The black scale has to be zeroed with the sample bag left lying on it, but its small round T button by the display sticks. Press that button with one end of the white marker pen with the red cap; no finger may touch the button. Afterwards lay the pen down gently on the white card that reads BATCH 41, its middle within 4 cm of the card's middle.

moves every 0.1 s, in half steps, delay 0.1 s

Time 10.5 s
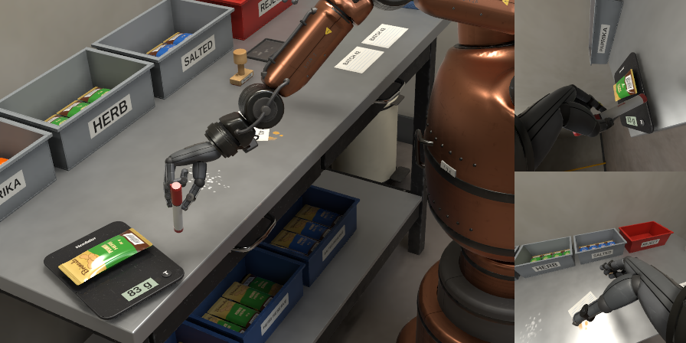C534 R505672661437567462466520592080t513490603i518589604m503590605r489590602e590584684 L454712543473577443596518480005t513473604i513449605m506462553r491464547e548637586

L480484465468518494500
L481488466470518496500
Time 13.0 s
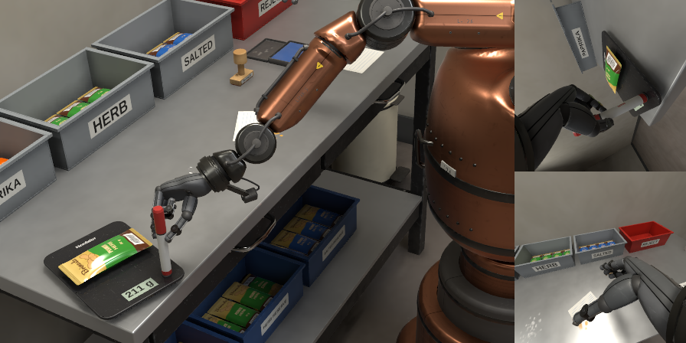C534 R505672661437567462466520592080t513490603i518589604m503590605r489590602e590584684 L448718530463555425591502458005t513473604i513449605m506462553r492464547e545651581

L502472501
hold
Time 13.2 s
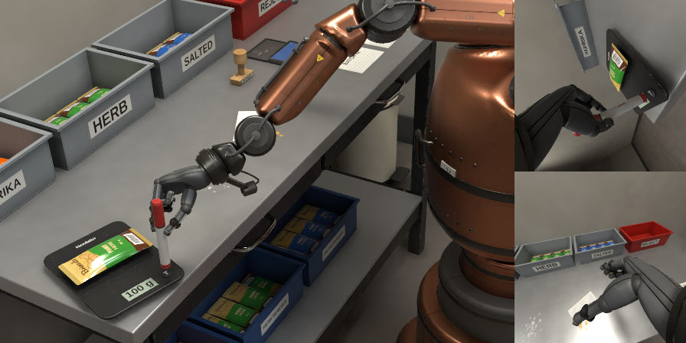C534 R505672661437567462466520592080t513490603i518589604m503590605r489590602e590584684 L448714530463555425591502458005t513473604i513449605m506462553r492464547e546647581

hold
hold
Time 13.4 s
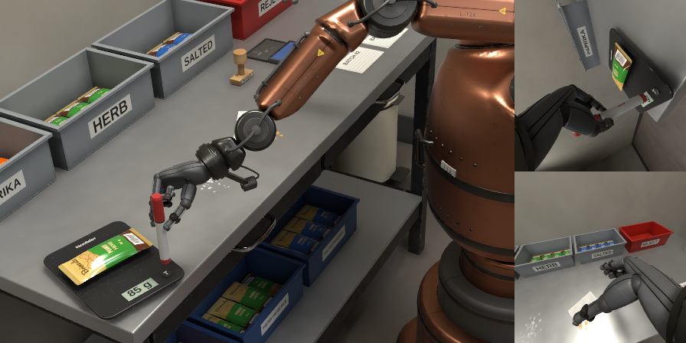C534 R505672661437567462466520592080t513490603i518589604m503590605r489590602e590584684 L448713530463555425590502457005t513473604i513449605m506462553r492464547e546646581

L502494504501500498500
L504490514504498498500
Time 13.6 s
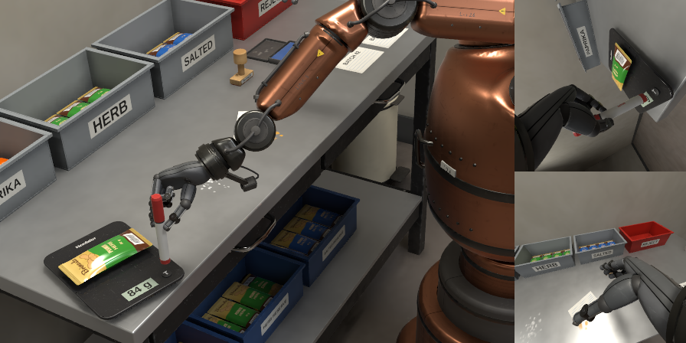C534 R505672661437567462466520592080t513490603i518589604m503590605r489590602e590584684 L448713530463555425590502458005t513473604i513449605m506462553r492464547e546646581

L509490530511496499500
L513492550520494498500
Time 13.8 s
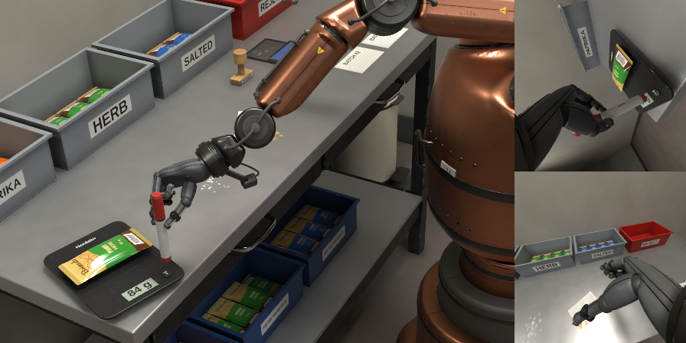C534 R505672661437567462466520592080t513490603i518589604m503590605r489590602e590584684 L449712532464557426591502458005t513473604i513449605m506462553r491464547e546645582

L519498571527492496500
L524504584532490496500
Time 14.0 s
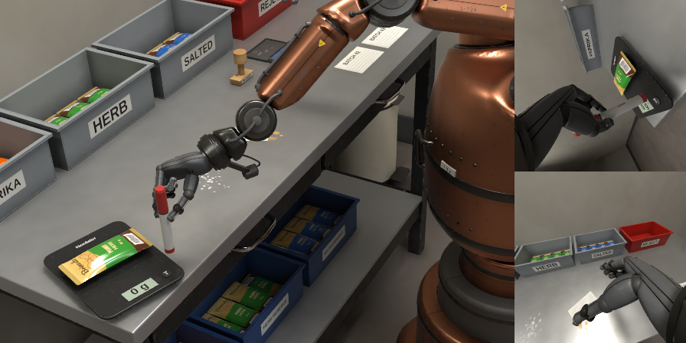C534 R505672661437567462466520592080t513490603i518589604m503590605r489590602e590584684 L450712537466562429592504460005t513473604i513449605m506462553r492464547e547641584

L527510590535488495500
L529512594535488495500
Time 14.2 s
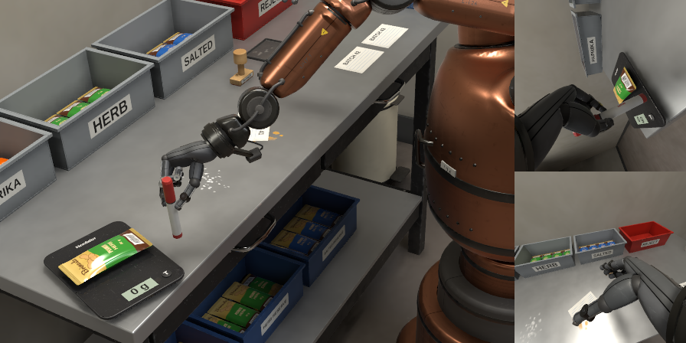C534 R505672661437567462466520592080t513490603i518589604m503590605r489590602e590584684 L453712546470570435593507464005t513473604i513449605m506462553r492464547e548637587

L529512594535488495500
L527512593537488497500
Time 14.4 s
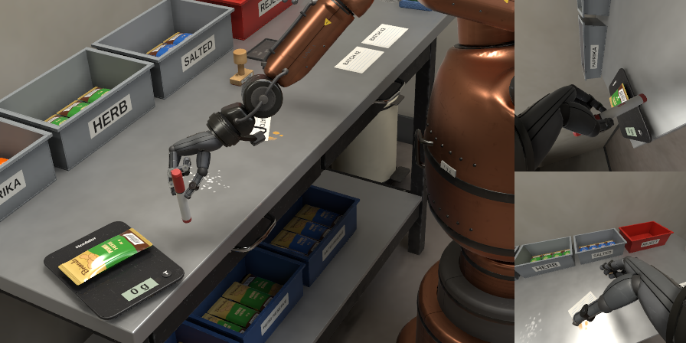C534 R505672661437567462466520592080t513490603i518589604m503590605r489590602e590584684 L456714556473578444595510469005t513473604i513449605m506462553r492464547e550634590

L527512593538488495500
L527512593538490495500
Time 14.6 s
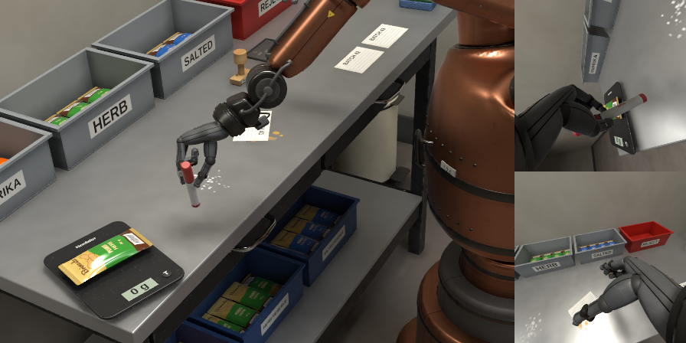C534 R505672661437567462466520592080t513490603i518589604m503590605r489590602e590584684 L459716566477586454596513475005t513473604i513449605m506462553r492464547e552631593

L528514595537490497500
L527514593535488495500
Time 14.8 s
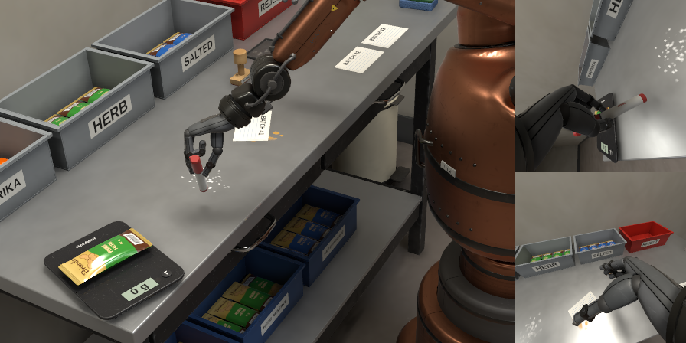C534 R505672661437567462466520592080t513490603i518589604m503590605r489590602e590584684 L462717577480592465597514481005t513473604i513449605m506462553r492464547e553629595

L529514594536488494500
L527514593538490495500
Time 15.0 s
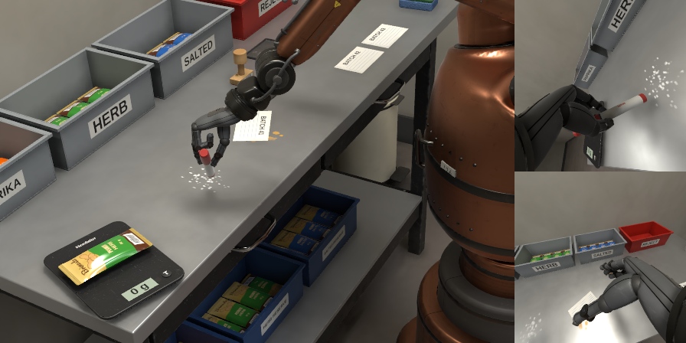C534 R505672661437567462466520592080t513490603i518589604m503590605r489590602e590584684 L465719587483596477598515487005t513473604i513449605m506462553r492464547e554628597

L529514591537490497500
L527514590535488495500t503487496i502513496
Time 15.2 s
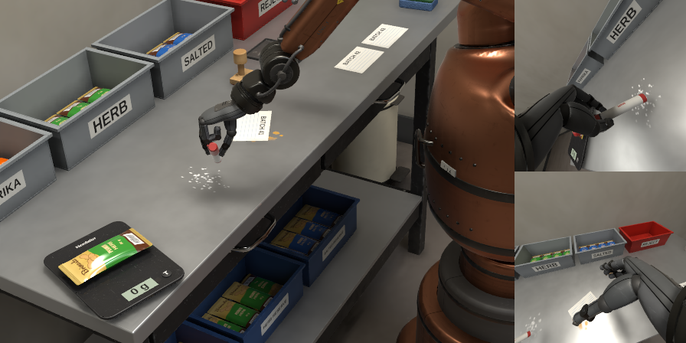C534 R505672661437567462466520592080t513490603i518589604m503590605r489590602e590584684 L468721598485598490599514493005t513473604i513449605m506462553r491464547e555627597

L529516594536488494500
L529516594538490495500
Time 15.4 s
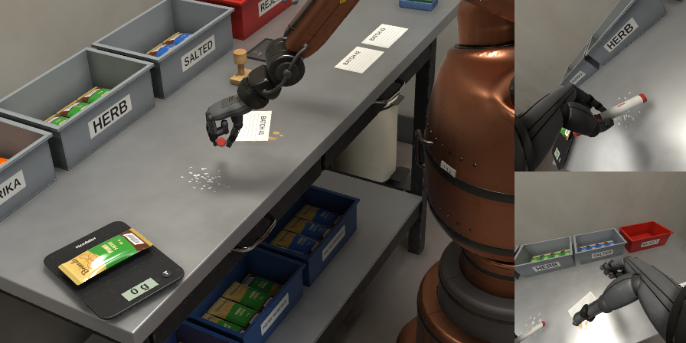C534 R505672661437567462466520592080t513490603i518589604m503590605r489590602e590584684 L471722608487599502599513499005t513473604i513449605m506462553r492464547e555626598

L529516591537490497500
L527516590537488497500
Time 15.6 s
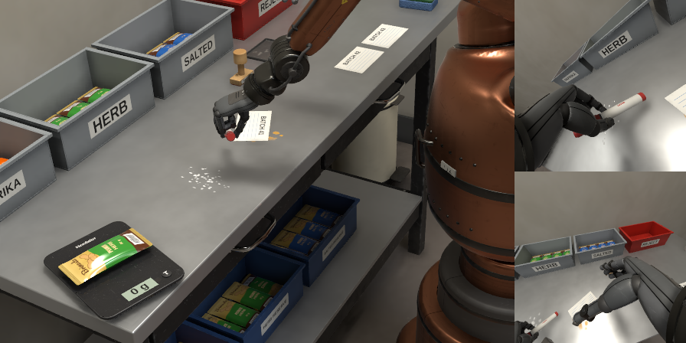C534 R505672661437567462466520592080t513490603i518589604m503590605r489590602e590584684 L474724619489598515599511504005t514473604i513449605m506462552r492464547e555627598

L530518592537488497500
L529518591535490495500
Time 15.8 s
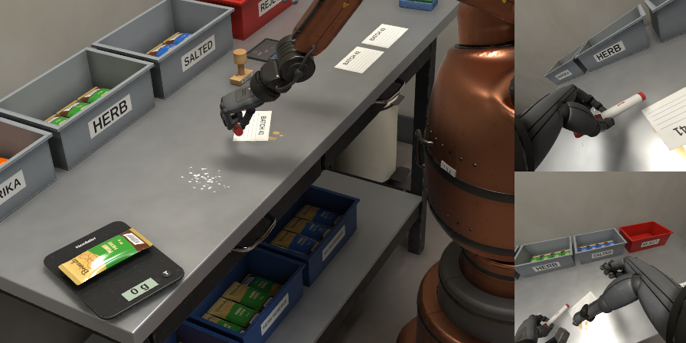C534 R505672661437567462466520592080t513490603i518589604m503590605r489590602e590584684 L477726629489595528599508510005t514473604i513449605m506462552r491464547e554628598

L525522583532490496500
L522528570529490496500
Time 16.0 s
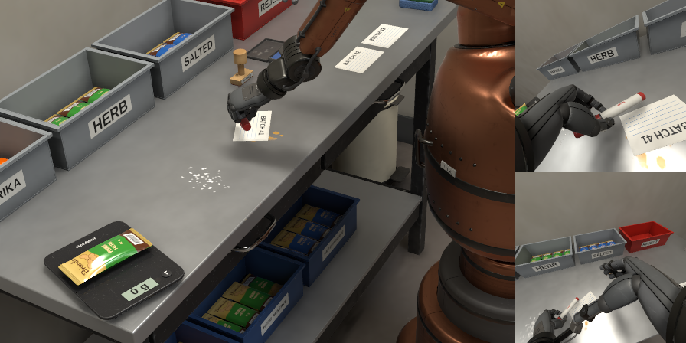C534 R505672661437567462466520592080t513490603i518589604m503590605r489590602e590584684 L480728639490591539599505515005t514473604i513449605m506462552r491464547e553631597

L518536551521494497500
L512538533514496499500t500487496
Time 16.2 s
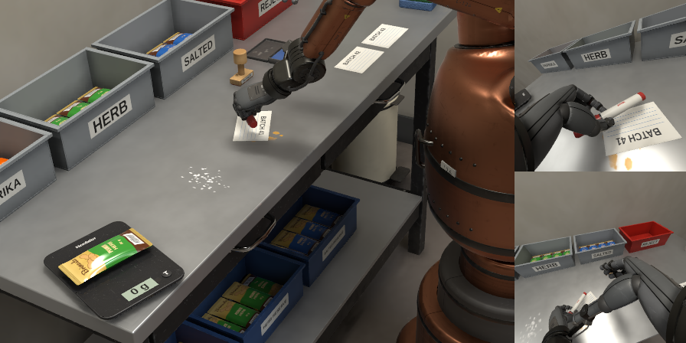C534 R505672661437567462466520592080t513490603i518589604m503590605r489590602e590584684 L483731647489587549598501519005t514473604i513449605m506462552r491464547e552635597

L504532517
L500522503
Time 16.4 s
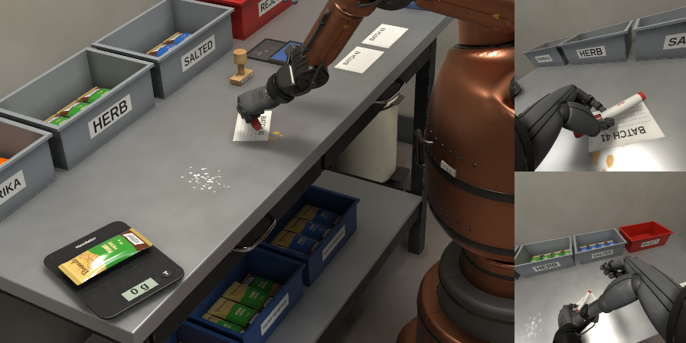C534 R505672661437567462466520592080t513490603i518589604m503590605r489590602e590584684 L484735652489584553598500520005t514473604i513449605m506462552r492464547e550639597

L502512501
hold
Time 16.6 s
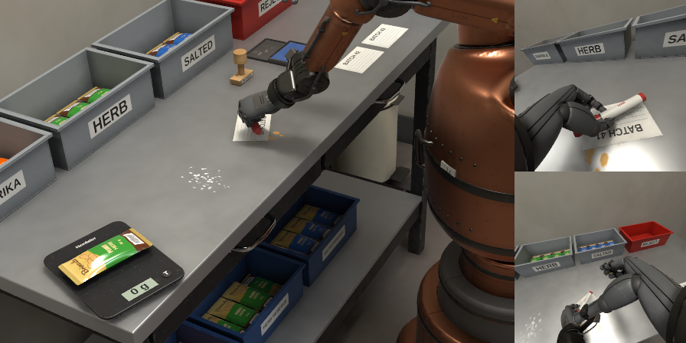C534 R505672661437567462466520592080t513490603i518589604m503590605r489590602e590584684 L484737652489584554598499521005t513473604i513449605m506462552r492464547e550642597

hold
hold
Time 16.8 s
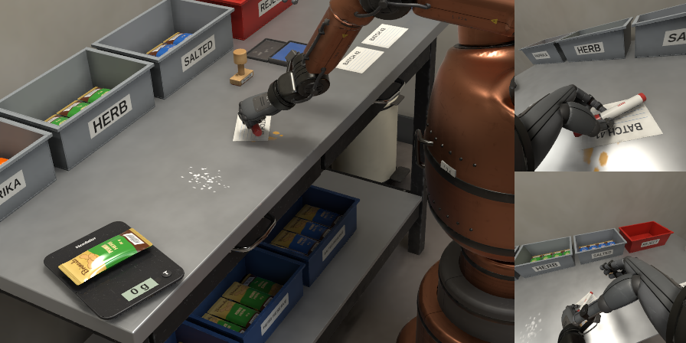C534 R505672661437567462466520592080t513490603i518589604m503590605r489590602e590584684 L484738652489584554598500521005t513473604i513449605m506462552r492464547e549643597

L501502498
L501504498
L501506498
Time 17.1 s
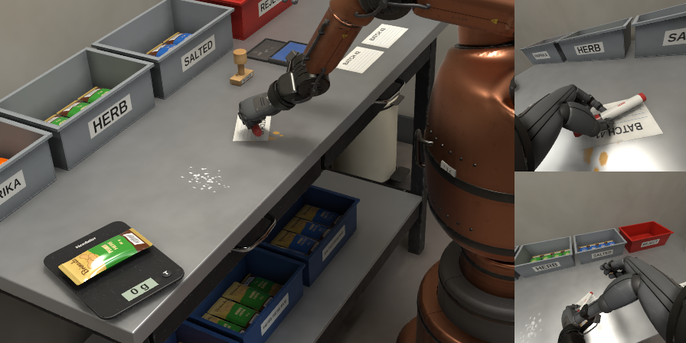C534 R505672661437567462466520592080t513490603i518589604m503590605r489590602e590584684 L484738652489584554598500521005t513473604i513449605m506462552r492464547e549643597

L500508500
L500508500
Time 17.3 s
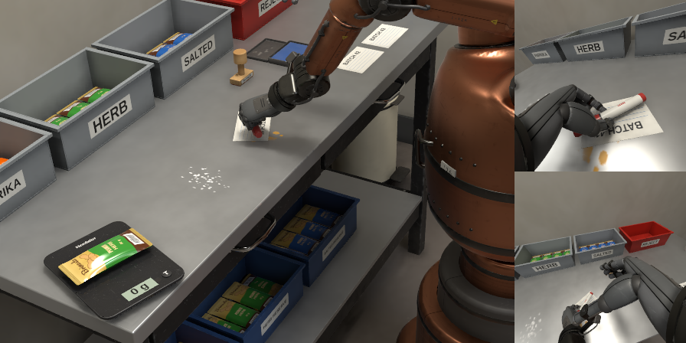C534 R505672661437567462466520592080t513490603i518589604m503590605r489590602e590584684 L484739652489584554598500521005t513473604i513449605m506462552r492464547e549643597

L500506500
L500506500
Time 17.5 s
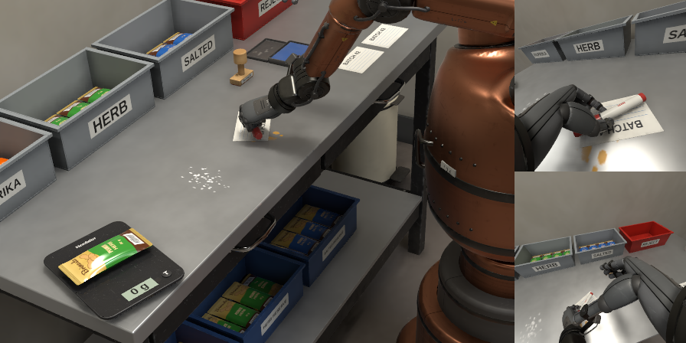C534 R505672661437567462466520592080t513490603i518589604m503590605r489590602e590584684 L484740652489584554598500521005t513473604i513449605m506462552r492464547e549644597

L500508500
L501508498
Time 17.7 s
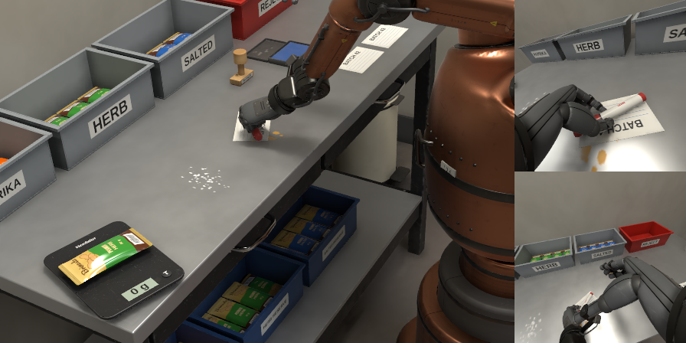C534 R505672661437567462466520592080t513490603i518589604m503590605r489590602e590584684 L484741652489584554598500521005t513473604i513449605m506462552r492464547e549645597

L500498500
L500498500
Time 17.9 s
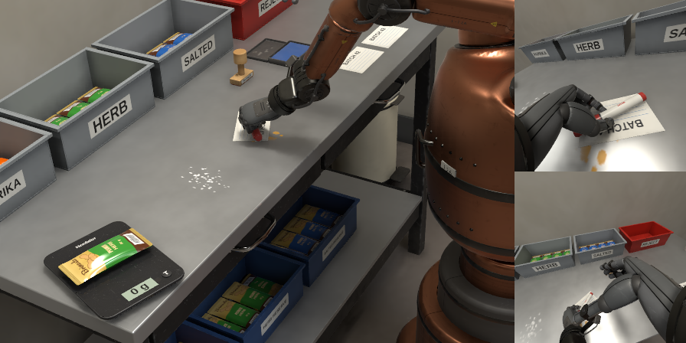C534 R505672661437567462466520592080t513490603i518589604m503590605r489590602e590584684 L484741652489584554598500521005t514473604i513449605m506462552r492464547e549645596

hold
hold
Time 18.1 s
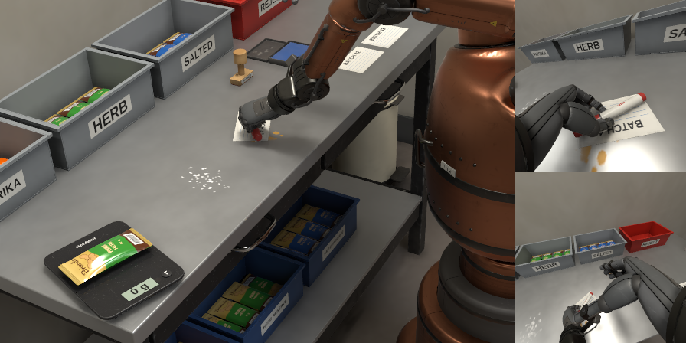C534 R505672661437567462466520592080t513490603i518589604m503590605r489590602e590584684 L484741652489584554598500521005t513473604i513449605m506462552r492464547e549645597

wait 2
Lt500489497i502511496
Lt500496499i501504499
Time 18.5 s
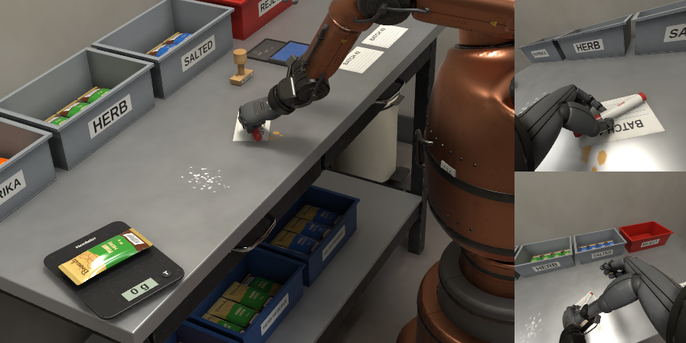C534 R505672661437567462466520592080t513490603i518589604m503590605r489590602e590584684 L484741652489584554598500521005t513473604i513449605m506462552r492464547e549645597

L501500498t500501500i500499500
Lt500503500i499497500
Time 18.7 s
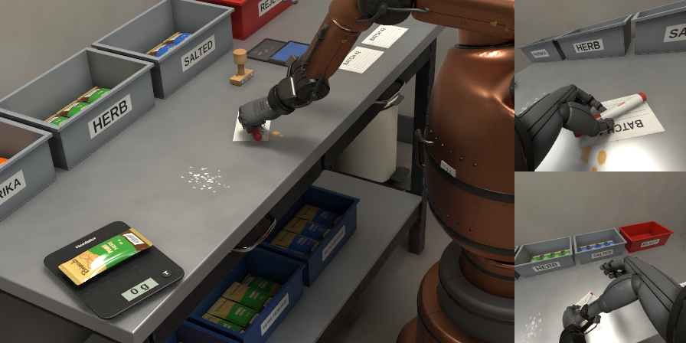C534 R505672661437567462466520592080t513490603i518589604m503590605r489590602e590584684 L484741652489584554598500521006t513474604i513449605m506462552r492464547e549645597

Lt500505500i499495500
hold
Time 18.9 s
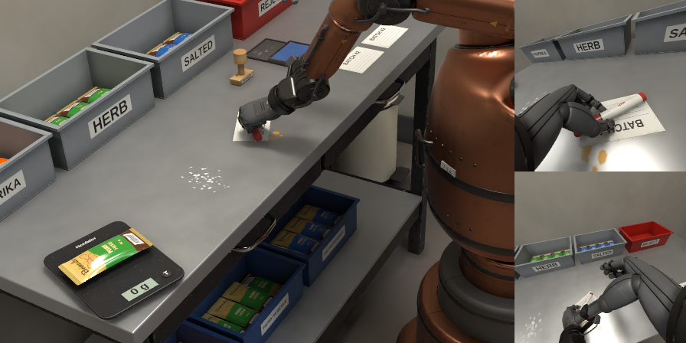C534 R505672661437567462466520592080t513490603i518589604m503590605r489590602e590584684 L484741652489584554598500521009t513476604i513447605m506462552r491464547e549645596

Lt500502500m500500502r500501502
Li500497500m500501502
L502498501t500503500i500495500m500501504r500501503
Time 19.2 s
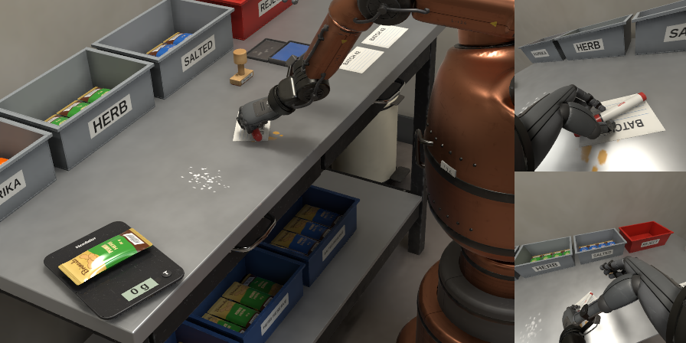C534 R505672661437567462466520592080t513490603i518589604m503590605r489590602e590584684 L484741652489584554598500521013t513479604i512444605m506462553r492465548e549645596

L500490500i501494500m500501504r500501504
L503476497t499504500i500495500m500500505r500501505
